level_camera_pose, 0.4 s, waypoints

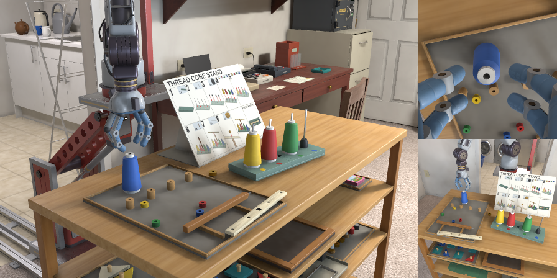R -219 416 1203, 0 100 0, 76 0 64, 46, tips 18 -31 146, 18 31 147, -18 31 146, -18 -31 146. Base. Camera 564, 0 32 95, 100 0 0
R445604551500600500576500564046t500500500i500500500m500500500r500500500 B500500500

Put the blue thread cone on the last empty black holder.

R445617551500600500577500564045
